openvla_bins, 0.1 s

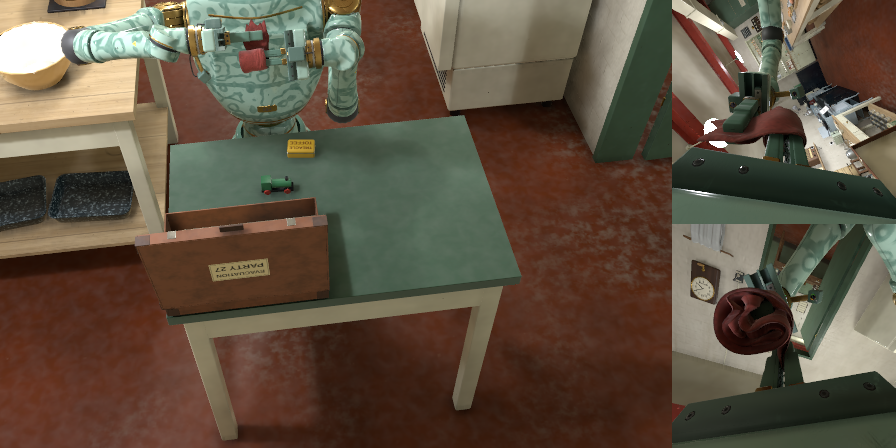R -178 -428 1678, 99 -11 7, -10 -29 95, 4. L -186 -375 1689, -99 11 -6, 10 98 15, 4. Base. Camera 1542, -2 -64 -77

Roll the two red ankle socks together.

129 129 125 141 126 129 0 128 128 128 139 126 129 0 128 128 128
